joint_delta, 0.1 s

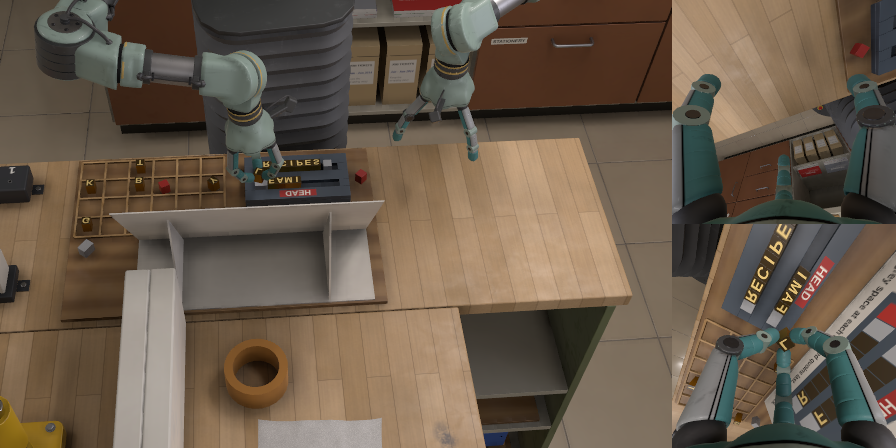R joints 96 30 -101 112 -114 89 -122, 447 -85 944, 0 10 -100, 100 -7 -1, 16, tips 0 -15 147, 13 8 147, -16 8 146. L joints 104 52 -104 115 -115 101 -60, 443 261 990, 0 0 -100, 0 -100 0, 142, tips 0 82 147, 71 -41 147, -71 -41 147. Torso joints 375. Base. Camera 1572 -190 2214, -60 14 -78, 19 98 2

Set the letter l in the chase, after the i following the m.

R503384482445512487363485t500504498i495497498m507497497 L500500500500500500500500 B500500500
